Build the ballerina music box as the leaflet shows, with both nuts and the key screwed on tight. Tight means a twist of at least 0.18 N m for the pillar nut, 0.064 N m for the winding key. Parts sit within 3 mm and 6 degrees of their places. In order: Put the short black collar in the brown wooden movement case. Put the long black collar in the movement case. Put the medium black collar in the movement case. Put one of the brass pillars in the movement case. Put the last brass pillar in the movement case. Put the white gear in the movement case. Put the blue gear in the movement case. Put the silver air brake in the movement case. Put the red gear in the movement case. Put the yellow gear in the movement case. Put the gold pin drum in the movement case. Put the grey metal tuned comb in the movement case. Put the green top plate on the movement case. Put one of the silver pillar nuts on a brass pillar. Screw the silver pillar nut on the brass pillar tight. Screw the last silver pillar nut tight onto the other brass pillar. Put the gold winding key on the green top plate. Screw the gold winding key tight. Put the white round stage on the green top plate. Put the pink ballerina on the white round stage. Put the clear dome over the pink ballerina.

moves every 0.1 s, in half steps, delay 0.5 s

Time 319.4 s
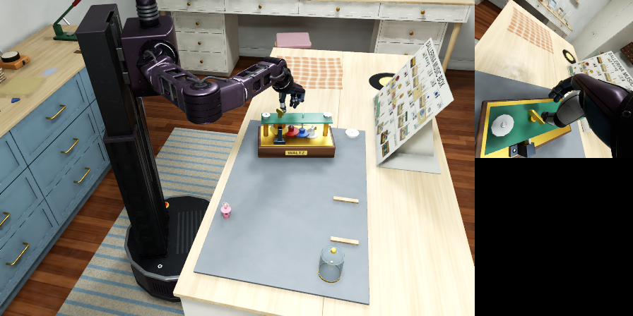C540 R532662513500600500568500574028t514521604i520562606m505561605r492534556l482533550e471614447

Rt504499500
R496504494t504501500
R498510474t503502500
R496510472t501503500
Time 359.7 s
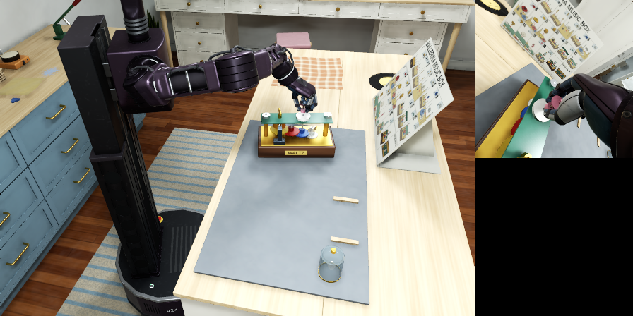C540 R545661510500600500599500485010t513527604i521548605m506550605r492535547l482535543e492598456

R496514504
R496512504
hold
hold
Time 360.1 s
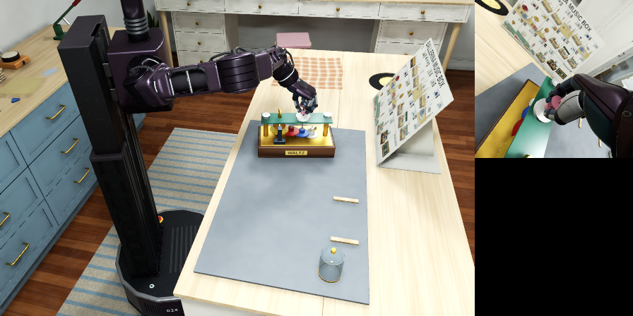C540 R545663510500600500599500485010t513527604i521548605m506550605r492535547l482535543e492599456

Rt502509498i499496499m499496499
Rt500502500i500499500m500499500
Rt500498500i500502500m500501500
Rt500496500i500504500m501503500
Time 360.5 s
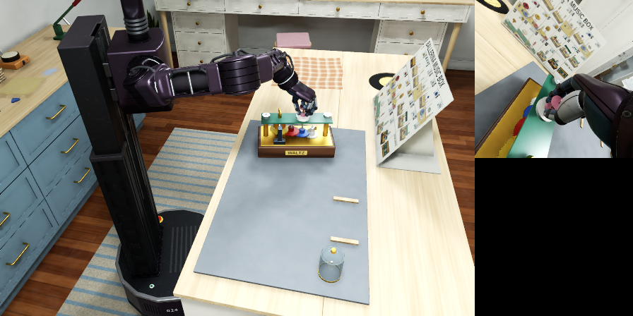C540 R545665510500600500599500485010t513527604i521548605m506550605r492535547l482535543e493600456

Rt500493500i501509500m500507500r500500501l500500501
Rt500479500i501518500m500520500r500500503l500500502
Rt500468499i500529499m500528499r500499503l500499502
Rt500470498i500532497m499528498r500499505l501498505
Rt500491499i498516498m499515498r500499504l500499503
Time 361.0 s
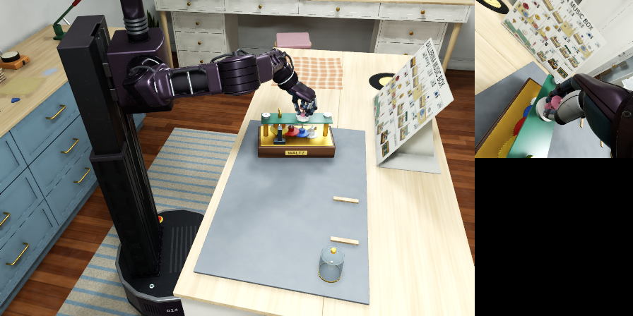C540 R545665510500600500599500485013t513525604i521549605m506552605r492535547l482535543e493600456

Rt500503500i499501500m499501500r500499504l500500503
Rt500507501i499494502m500495502r500500502
Rm500495502r500500502
Rl500500501
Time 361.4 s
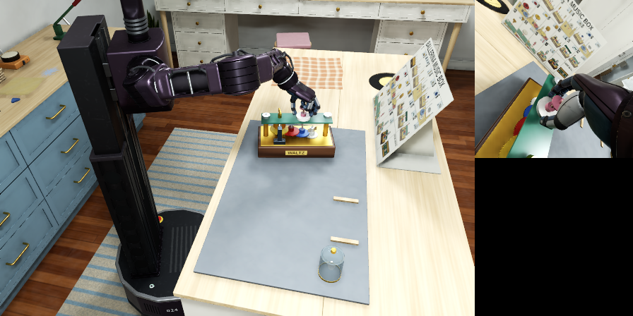C540 R545665510500600500599500485062t513500605i521574605m506575605r492535550l482534545e493600456

Ri500499500
Rl501499501
hold
R498494502
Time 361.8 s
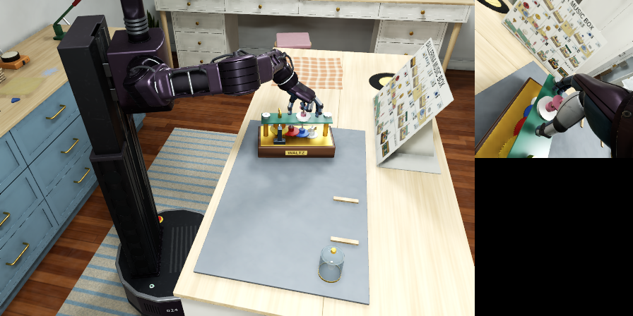C540 R545665510500600500599500485070t513499604i520581605m505581605r492534555l482533549e493600456

R496476502
R497460492
R497462464500502500500
R497474432e462500439
R497492408500504500500e454512424
R498506398500504500500e452524422
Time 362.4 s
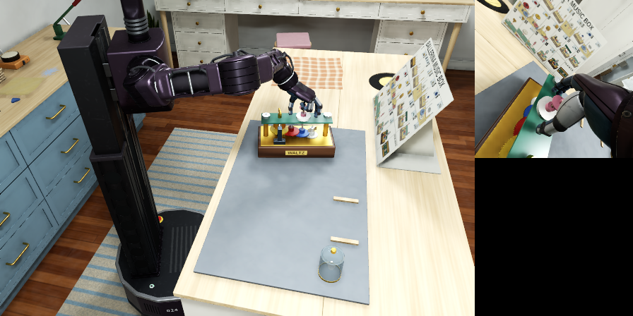C540 R545664510500600500599500485067t513500604i520579605m505579606r492534556l482532550e492599456

R498512394498504500500e450532424
R498514394498504500500e449532432
R498514394500506500500
R498514394
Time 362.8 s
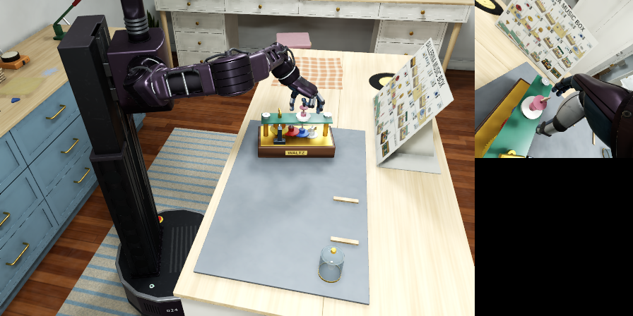C540 R545657500500600501599500484067t513500604i520579605m505579606r492534556l482532550e485598445

R498512394498504500500e450546450
R496512395498504500500
R496514395498506502500
R498512396
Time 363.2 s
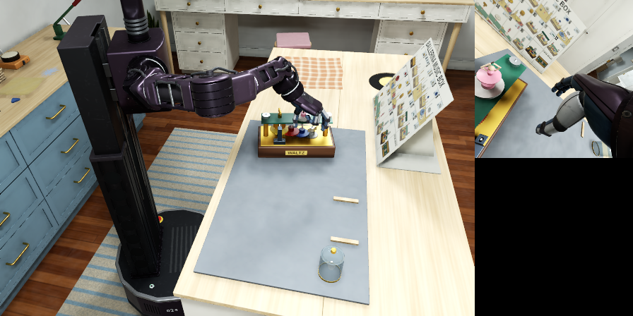C540 R545659477500600500598500481067t513500604i520579605m505579606r492534556l482532550e474603431

R498512394500504500500
R496512395500504500500
R496514393500506500500
R496512395
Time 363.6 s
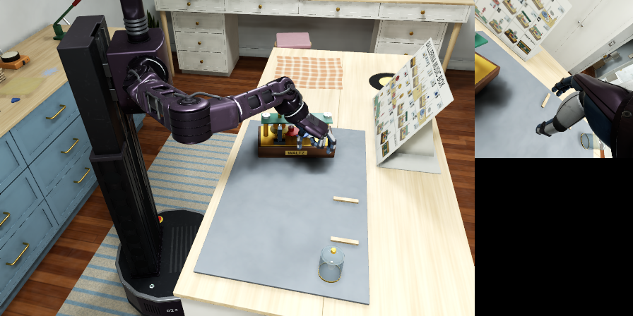C540 R545662454500600500598500478067t513500604i520579605m505579606r492534556l482532550e463611421

R496512395498504500500
R494512397498504500500e510498505
R494512399500504500500
R496508399500506498500
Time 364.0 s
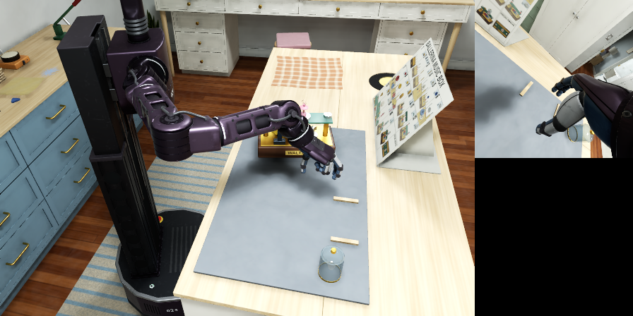C540 R545665432499600501597501475067t513500604i520579605m505579606r492534556l482532550e455617417

R495510409
R494508423498504500500
R492506445
R490502469
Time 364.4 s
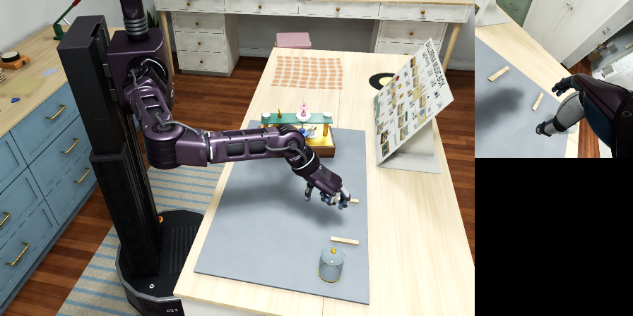C540 R545667409499600501596501473067t513500604i520579605m505579606r492534556l482532550e453618416

R491500491
R490500503
hold
hold
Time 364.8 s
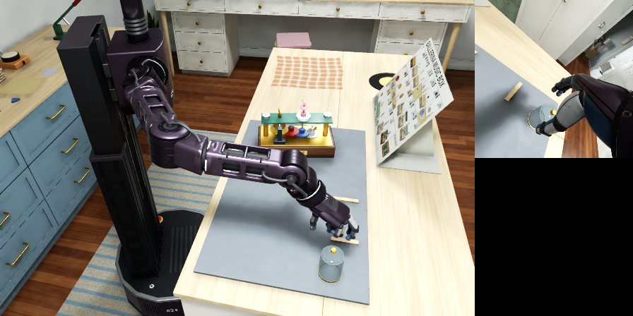C540 R546669389500600501595501470067t513500604i520579605m505579606r492534556l482532550e457619418

hold
hold
hold
R493514510
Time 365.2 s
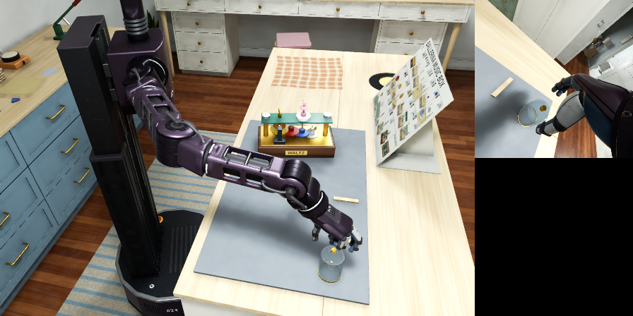C540 R546670385500600501595500470067t513500604i520579605m505579606r492534556l482532550e458619418

R495532510
R493544510
R491544511
R489538511
R489530511
R489518509
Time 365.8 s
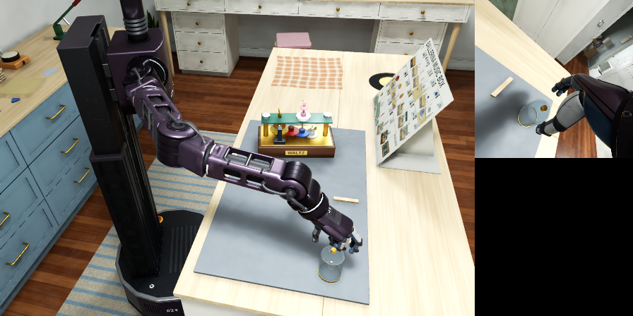C540 R546673385500600501595500470067t513500604i520579605m505579606r492534556l482532550e460620419

hold
hold
hold
hold
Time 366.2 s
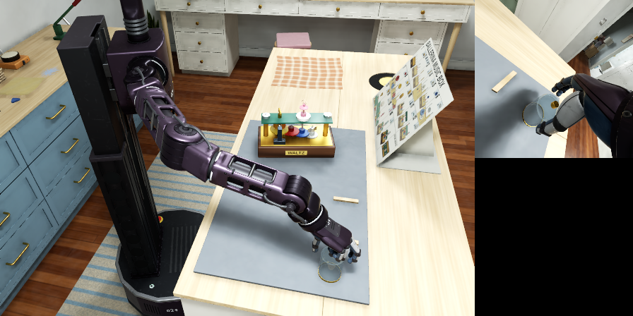C540 R547682386500600501595501470067t513500604i520579605m505579606r492534556l482532550e461623419

hold
R487494511
hold
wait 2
Rt500506500i500494500m500495500
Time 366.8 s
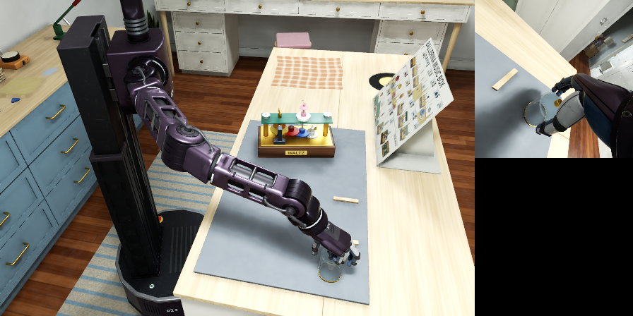C540 R547683385500600501595500470067t513500604i520579605m505579606r492534556l482532550e462624419

hold
Rt500505500i500494500m500495500
Rt500505500i500494500m500495500
Rt500505500i500494500m500495500
Rt500505500i500495500m500495500
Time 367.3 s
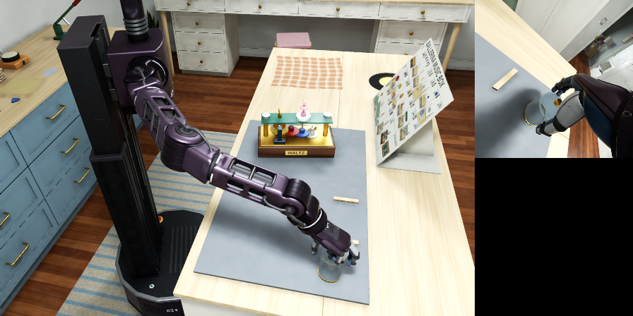C540 R546682385500600501595500470065t513501604i520577605m505578606r492534556l482532550e461623419

Rt499500500i500500501m500495500
Rt500503500i500498500m500499499
Rt500510500i499495500m500497499r500500498l500501499
Rt501516499i499493499m500494499l500500498
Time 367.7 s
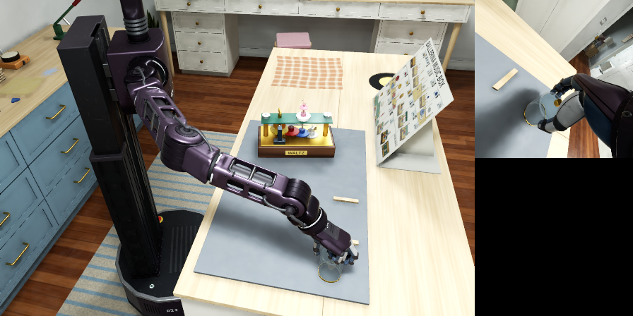C540 R546682386500600501595500470051t513507604i520570605m505571606r492534556l482532550e461623419

Rt501517498i499493499m500493499r500500497
Ri499492499m500492498l501500498
Ri499491499r500500498l501500498
Rr500500498
Rr500500498l500500498
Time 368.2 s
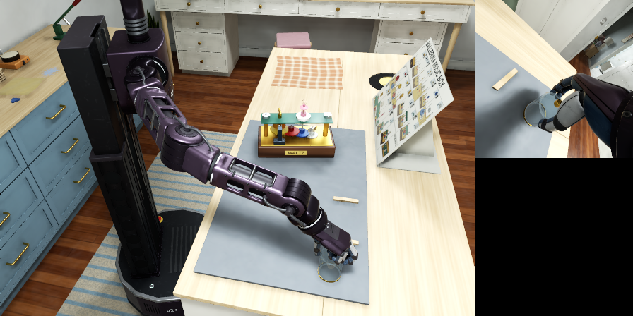C540 R546682386500600501595501470048t513509605i520569605m505570605r492534554l482533548e461623419

hold
R489486509m500493499r500500498l500500498
R489466509
R489442519r500500498l500501499
R489424535e506472504
R490426559
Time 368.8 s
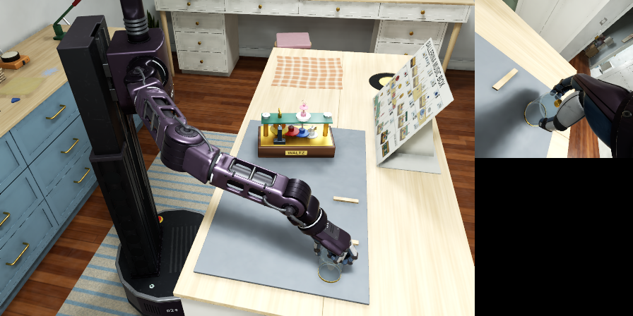C540 R546682385500600501595500470048t513509604i520569605m505569605r492534551l483533546e461623419

R490440585r499501499l500501499
R490452602
R492458606
R492460608
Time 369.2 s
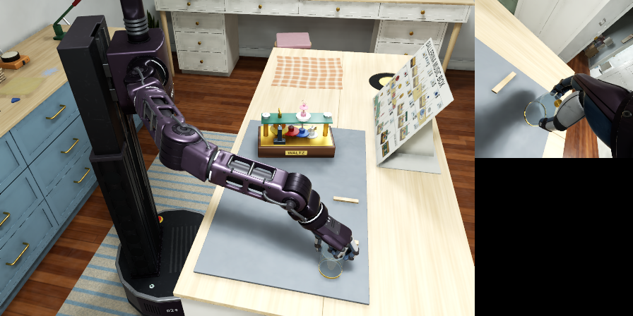C540 R546675387500600501595500470048t513509604i520569605m505569605r492534549l482533544e458620418

R494460608500500502500t500516498r500501499l500501500e521478512
R494460608e531468516
R494462606
R494460606502500500500
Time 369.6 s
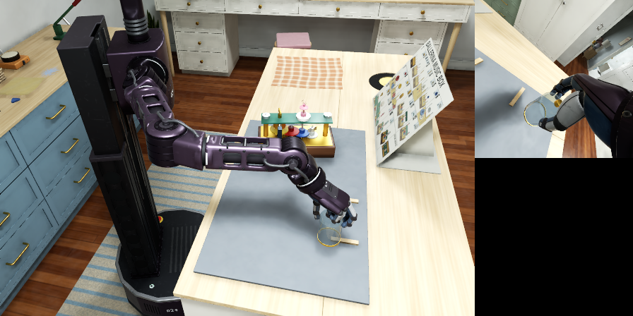C540 R546662403500600500595500469048t513509604i520569605m505569605r491534548l482534543e453617416

R494460606
R494458606
R494458606e544458533
R494460604
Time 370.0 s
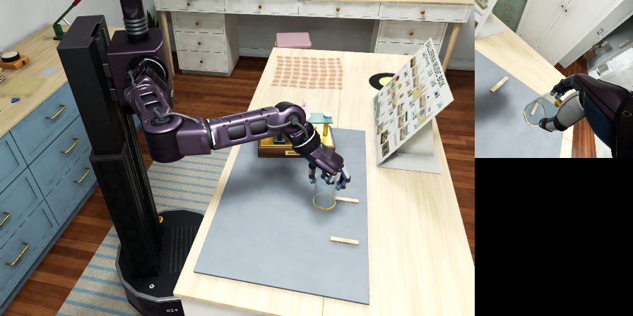C540 R546653424500600499595500469048t512509604i520569605m505569605r491535547l482535543e456612418

R492460604
R492460604e542450549
R494458606e540438557
R494456606e535432567
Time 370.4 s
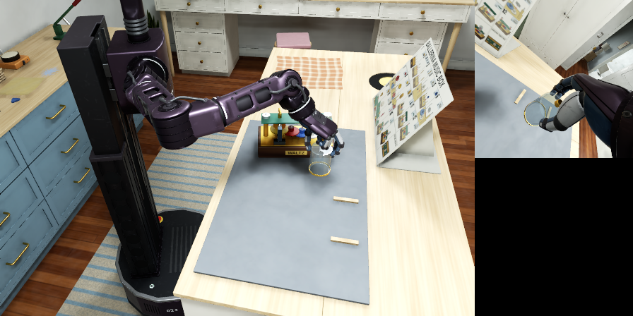C540 R546645446501600500595499469048t512509604i520569605m505569605r491535547l482535543e462605422

R494458606e533440569
R494460606500500500500e529442574
R494464606e526448578
R494474608e524452584
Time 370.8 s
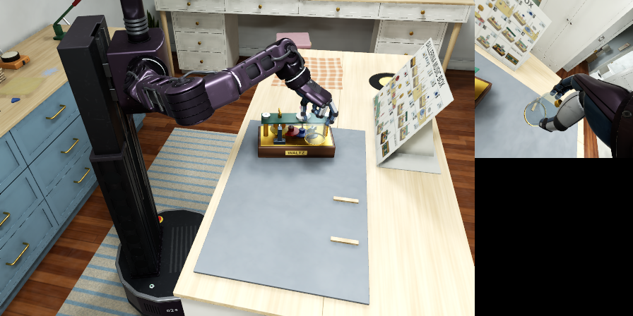C540 R545636466500600500595500469048t512509604i520569605m505569605r491535547l482535543e470593432

R494488608e526468582
R495518592e531492565
R496564560t502516498i500492500r500501500
R498590530
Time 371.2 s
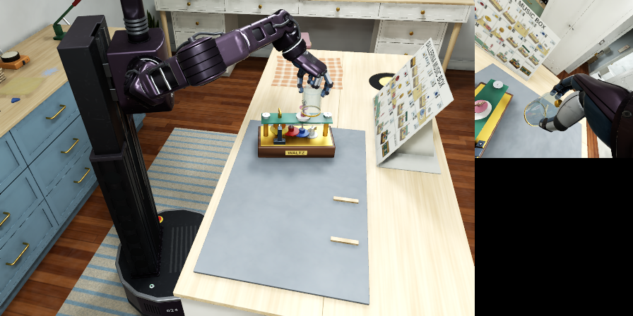C540 R545628488500600500595500468048t512509604i520569605m505569605r491535547l482535543e475579449

R495594510
R496578504
R496556504
R496534504
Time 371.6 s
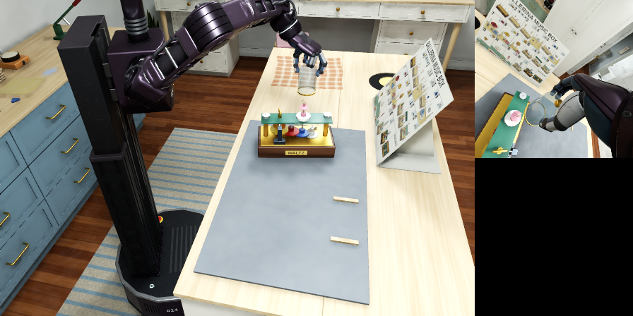C540 R545628508500600499595500468048t512509604i520569605m505569605r491535547l482535543e480574464

hold
hold
hold
hold
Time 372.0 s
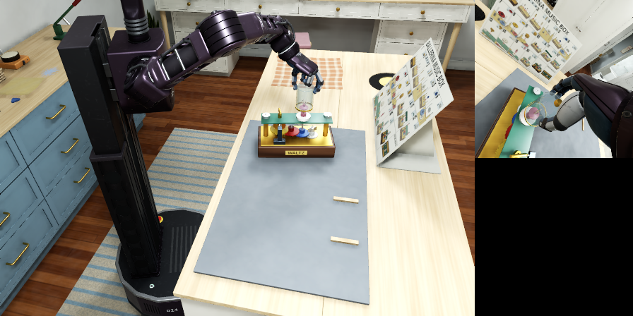C540 R545646510500600500595500469048t513509604i520569606m505569605r492536547l482535543e486580464

hold
hold
hold
hold
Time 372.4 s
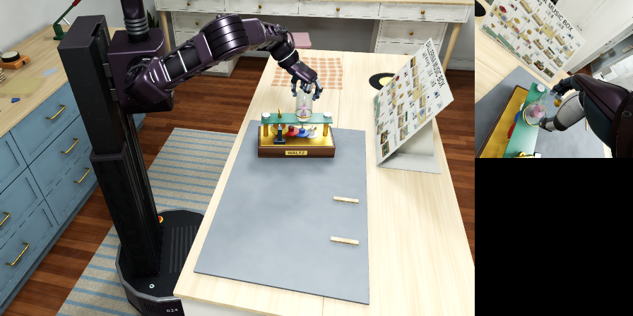C540 R545649510500600500595500469048t513509604i520569606m505569605r492536547l482535543e487581464

hold
hold
hold
R496504504
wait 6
R498502502502502500500
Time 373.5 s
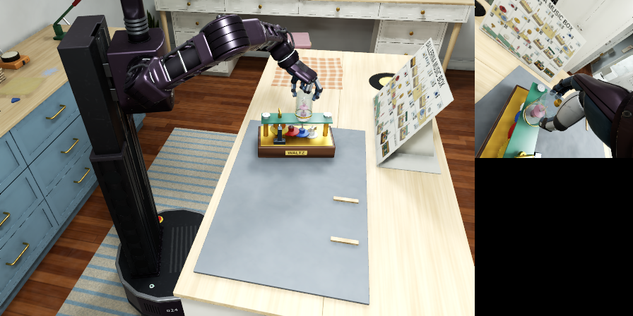C540 R545649510500600500595500469048t513509604i520569606m505569605r492536547l482535543e487581464

R498502502504502500500
R498506504504500500500
R496510504
R496512504
R496514504
R496514504
R496512502
R496508502
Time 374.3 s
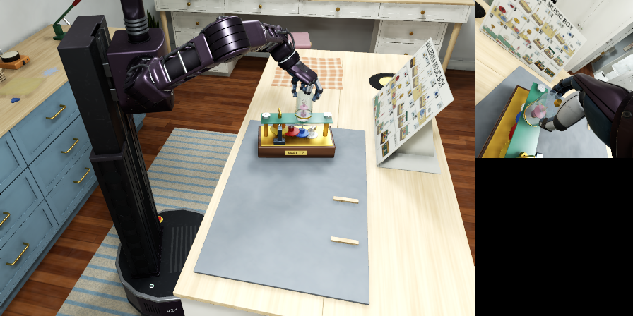C540 R545650510500600502595501468048t513509604i520569606m505569605r492536547l482535543e487582464

hold
hold
R498502504t501509500i499495500m500496500
Rt500501500i500499500m500499500
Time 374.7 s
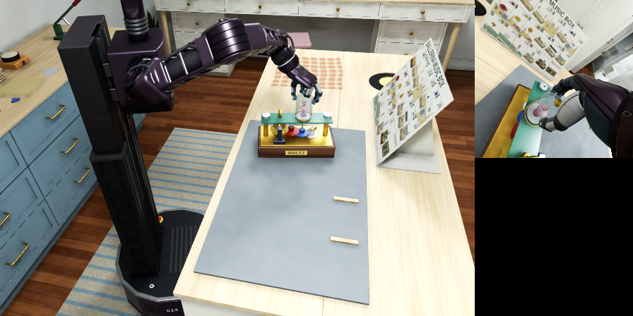C540 R545653510500600502595501468048t513509604i520569606m505569605r492536547l482535543e488584464

Rt500498500i500502500m500502500
Rt500496500i500504500m500504500
Rt500494500i500507500m500507500r500500501l500500501
Rr500498503l500498502
Rt500497500m500503500r500498505l501498505
Rr500500504l500499503
Rr500500502
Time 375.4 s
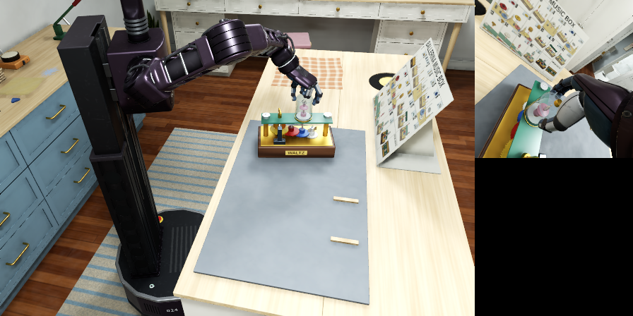C540 R545653510500600502595501468053t513506605i520571606m505572605r492536547l482535543e488584464

Rr500500502l500500501
R496492502
R496474504r500500502l500500501
R490452505498500500500l500500501
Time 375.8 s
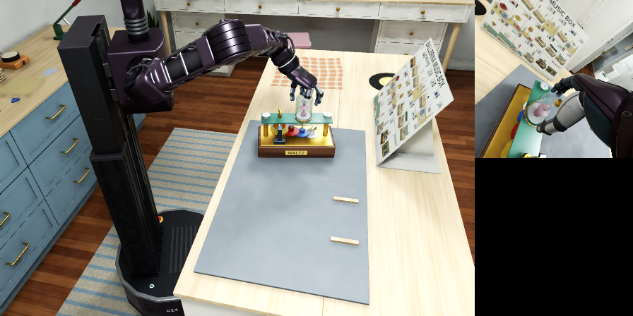C540 R545653510500600502595501468063t513501605i520577606m505577605r492534552l482534547e488584464

R473434506496500500500r500500501l500500501
R451432506496500500500
R425444510r500499501l501500501e461466479
R411458513e451454486
R413468514e453458490
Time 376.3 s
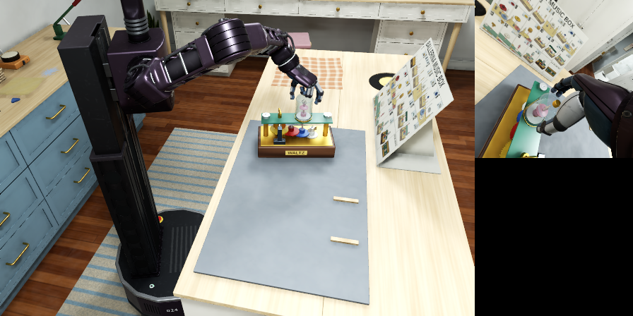C540 R545649510500600502595501468063t513501605i520577606m505577605r492534554l482534548e486582463

R427474513l500499501e463474485
R449482508
R469490506
R484496505
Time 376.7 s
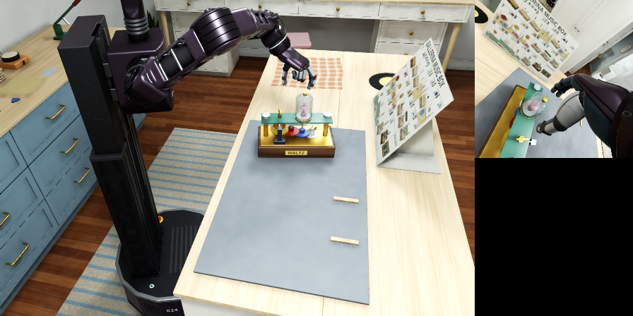C540 R534636511501600500595500468063t513501605i520577606m505577605r492534555l482533549e477572462

hold
hold
hold
hold
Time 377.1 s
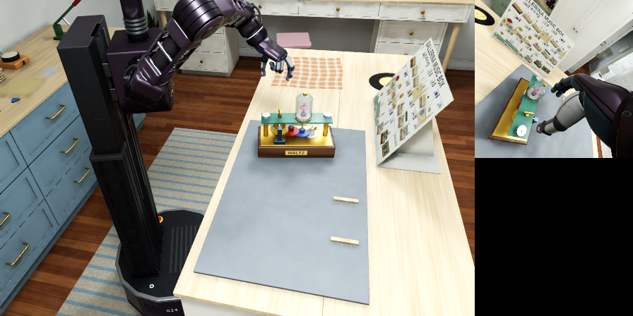C540 R521631513501600500595500468063t513501605i520577606m505577605r492533556l482533550e471567462

hold
hold
hold
hold
